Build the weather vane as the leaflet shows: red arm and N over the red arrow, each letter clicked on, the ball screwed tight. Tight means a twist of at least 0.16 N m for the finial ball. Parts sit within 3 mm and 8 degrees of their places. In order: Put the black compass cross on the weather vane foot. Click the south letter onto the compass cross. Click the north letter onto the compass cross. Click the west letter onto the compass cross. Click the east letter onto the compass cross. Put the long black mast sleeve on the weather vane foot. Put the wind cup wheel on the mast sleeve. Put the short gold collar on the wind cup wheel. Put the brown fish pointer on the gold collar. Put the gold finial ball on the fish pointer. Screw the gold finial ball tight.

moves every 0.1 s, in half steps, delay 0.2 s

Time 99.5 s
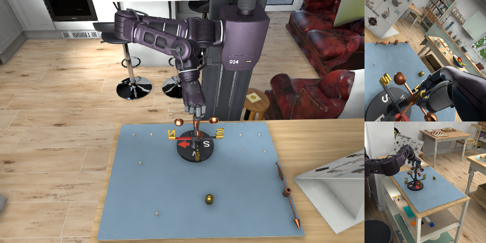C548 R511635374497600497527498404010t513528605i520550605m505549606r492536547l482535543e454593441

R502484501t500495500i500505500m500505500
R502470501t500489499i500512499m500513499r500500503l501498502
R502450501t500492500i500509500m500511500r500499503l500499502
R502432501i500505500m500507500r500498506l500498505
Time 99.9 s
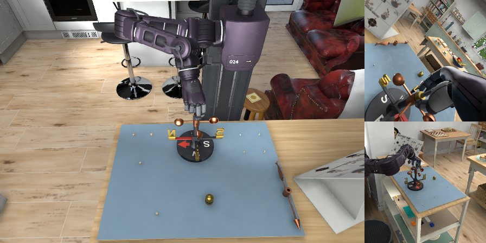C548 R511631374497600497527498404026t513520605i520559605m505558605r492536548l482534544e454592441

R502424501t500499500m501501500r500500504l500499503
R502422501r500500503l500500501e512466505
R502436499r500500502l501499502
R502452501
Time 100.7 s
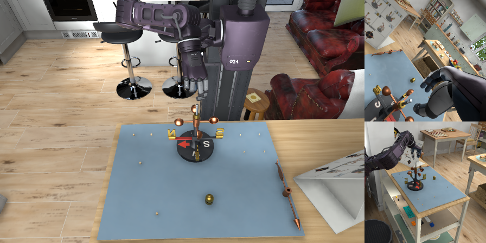C548 R511611374497600497527498404032t513517605i520561605m506561605r492534555l482532549e457583442

Rl500501501
B500500504
B500500514
B500500529
B500500544
B501501556
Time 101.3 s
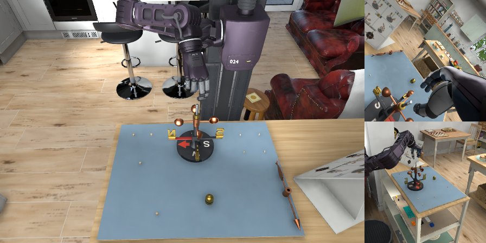C548 R514611373497600497530498405032t513517605i520561605m506561605r492533556l482533550e459583438

B501501566
B501501573
B500500576
B500500575
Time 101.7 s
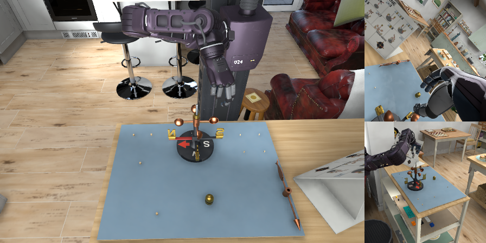C548 R534611366498600497545498411032t513517605i520561605m506561605r492533556l482533550e470583420

B500501571
B501501561
B501500551
B500500538
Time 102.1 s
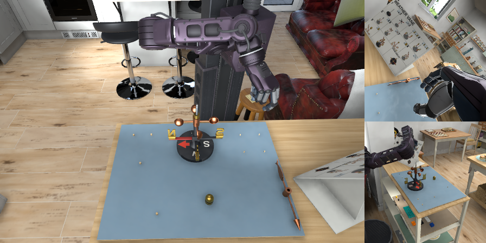C548 R560611363499600496563498422032t513517605i520561605m506561605r492533556l482533550e486583403

B500500524
hold
hold
hold
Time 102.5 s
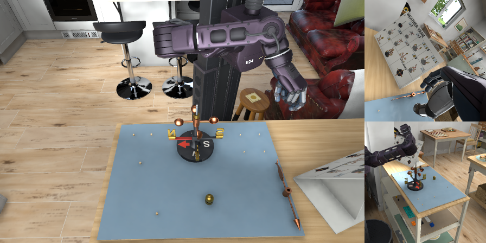C548 R572611363499600496570498429032t513517605i520561605m506561605r492533556l482533550e492583397

hold
hold
R505516490500492500500
R510536476500482500500
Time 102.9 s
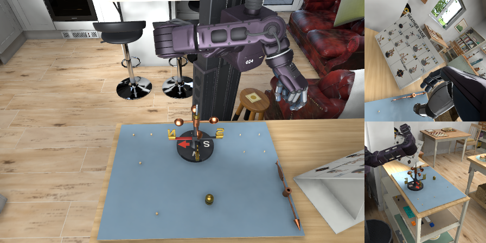C548 R572611363499600496570498429032t513517605i520561605m506561605r492533556l482533550e492583397

R513558459502468499500
R515574445502456499500
R515584439502446499500
R517586438500440500500
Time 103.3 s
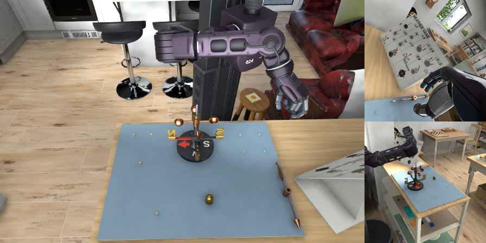C548 R574620357500600497581498441032t513517605i520561605m506561605r492533556l482533550e493589393

R518584440500436500500
R518582442500436500500
R518584440501436502500e575542452
R517586438501438502500e591546454
